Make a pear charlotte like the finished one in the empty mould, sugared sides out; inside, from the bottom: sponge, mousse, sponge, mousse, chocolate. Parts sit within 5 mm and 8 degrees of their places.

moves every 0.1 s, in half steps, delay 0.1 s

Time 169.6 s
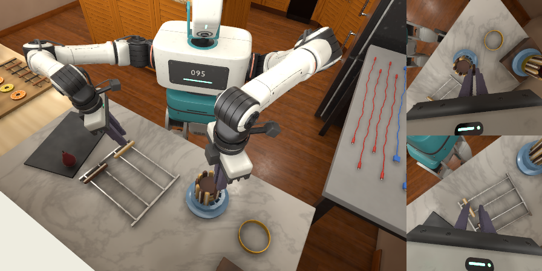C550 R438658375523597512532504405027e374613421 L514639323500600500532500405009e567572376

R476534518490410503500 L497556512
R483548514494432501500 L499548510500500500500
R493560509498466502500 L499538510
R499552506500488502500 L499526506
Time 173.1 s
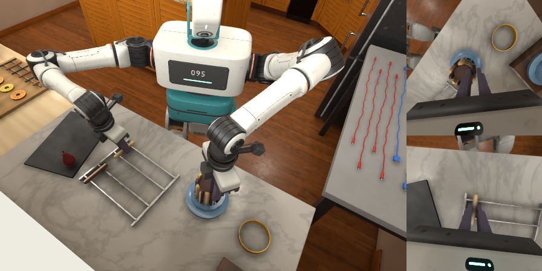C550 R435680380513598517579500439014e373622421 L512658326500600500532500405017e570576372

R498484500 L500494500
R498456498 L500484500
R503434492500518500500 L500470500
R513426487504548500500 L498456502500504500500
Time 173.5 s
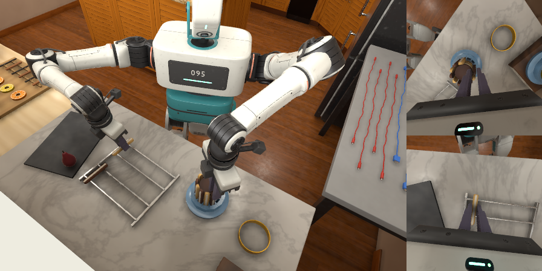C550 R435674379514598516578499437014e373620421 L512656326500600500532500405017e570576373

R522438484508572499500 L491452507500518504500
R528462481512586497500 L480458516501536508500
R530480479515594495500e500486504 L474468522501548510500
R530486479517596494500e497486510 L472476523499552512500
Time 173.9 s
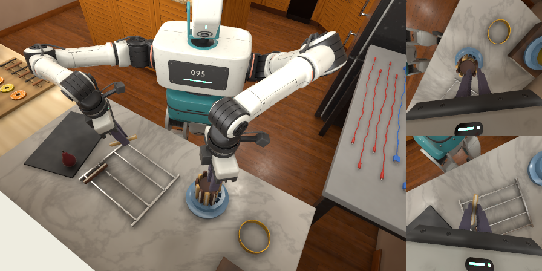C550 R440662376523597513532505405014e374616420 L509646329496600501514501401017e571574374

R530484481519596492500e497492510 L471480525497554514500
R532484481523596490500e497492510 L472480523497554514500
R530484479527596489500 L470480523497552514500
R530484479529594489500 L470480523495552514500
